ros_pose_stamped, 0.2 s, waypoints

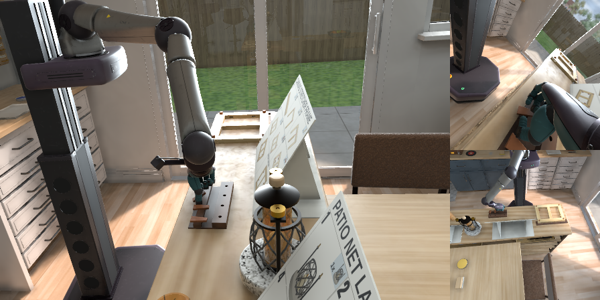R 403 -314 6, 0 0 -100, -13 99 0, 15, tips 17 26 106, 17 68 108, 6 43 75, -10 40 66, -21 39 59. Base. Camera 518 -1178 552, -3 91 -42, 100 0 -7
pose: {position: {x: 0.4034, y: -0.3138, z: 0.0062}, orientation: {x: 0.066, y: -0.998, z: 0.000, w: 0.000}}
gripper: {position: 0.0147}
thumb: {thumb_x: 0.0168, thumb_y: 0.0261, thumb_z: 0.1061}
index: {index_x: 0.0173, index_y: 0.0680, index_z: 0.1075}
middle: {middle_x: 0.0063, middle_y: 0.0435, middle_z: 0.0745}
ring: {ring_x: -0.0097, ring_y: 0.0401, ring_z: 0.0659}
little: {little_x: -0.0212, little_y: 0.0386, little_z: 0.0593}
base: {forward: 0.0000, left: 0.0000, turn_left: 0.000}

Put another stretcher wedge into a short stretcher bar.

pose: {position: {x: 0.4036, y: -0.3138, z: 0.0060}, orientation: {x: 0.066, y: -0.998, z: 0.000, w: 0.001}}
gripper: {position: 0.0080}
thumb: {thumb_x: 0.0178, thumb_y: 0.0311, thumb_z: 0.1061}
index: {index_x: 0.0183, index_y: 0.0630, index_z: 0.1075}
middle: {middle_x: 0.0063, middle_y: 0.0435, middle_z: 0.0746}
ring: {ring_x: -0.0097, ring_y: 0.0403, ring_z: 0.0656}
little: {little_x: -0.0209, little_y: 0.0386, little_z: 0.0593}
base: {forward: 0.0000, left: -0.0002, turn_left: 0.000}
